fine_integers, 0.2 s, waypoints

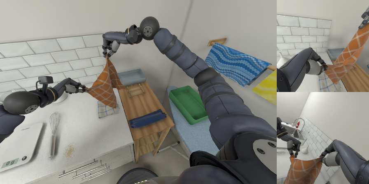R 588 -37 1291, 22 48 -85, 56 65 51, 0, tips 12 41 125, 17 50 125, 6 45 63, -10 43 56, -22 41 51. L 558 106 1145, 16 -69 -70, -98 -6 -17, 0, tips 15 -38 125, 17 -52 126, 6 -45 63, -10 -43 56, -22 -41 51. Base. Head -20 46. Camera 126 -28 1494, 66 -24 -72, -34 -94 0
58813,-3691,129072,9804,28118,8400,0,1151,4094,12477,1684,4983,12517,639,4460,6303,-977,4259,5562,-2175,4147,5078,55823,10645,114530,18161,-18272,9175,0,1489,-3817,12537,1653,-5164,12568,633,-4476,6283,-1011,-4271,5565,-2171,-4142,5064,0,0,0,-3503,7975

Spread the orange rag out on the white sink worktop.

58066,-3744,128064,12880,27187,8799,0,1747,6627,11395,2160,2637,11388,640,4468,6304,-1010,4247,5572,-2137,4148,5080,55721,13276,116779,19661,-19810,8124,0,1776,-6513,11367,2164,-2738,11433,634,-4446,6343,-1056,-4188,5676,-2096,-4057,5138,2,0,0,-3505,7974
